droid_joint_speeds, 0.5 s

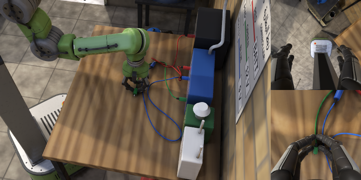R joints 44 -10 14 104 132 138 125, 321 -403 17, 5 6 -100, 76 -65 0, 0, tips 19 -6 147, 18 7 147, -18 13 147, -18 -14 147. L joints -15 -43 75 82 116 153 -139, 370 118 138, 0 0 -100, 0 -100 0, 126, tips 18 74 147, 18 -74 147, -18 -74 147, -18 74 147. Torso joints 805. Base. Camera -70 -1006 934, 33 51 -80, 83 -56 -1

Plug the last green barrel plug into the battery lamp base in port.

[0.00, -0.02, 0.04, 0.02, -0.06, 0.09, -0.06, 1.00, 0.000, 0.033, -0.020, 0.000, -0.044, -0.030, 0.000, -0.046, -0.029, 0.000, 0.046, -0.029, 0.00, 0.00, 0.00, 0.01, 0.00, 0.00, 0.00, 0.00, 0.000, 0.000, 0.000, 0.000, 0.000, 0.000, 0.000, 0.000, 0.000, 0.000, 0.000, 0.000, 0.000, 0.000, 0.000, 0.000]
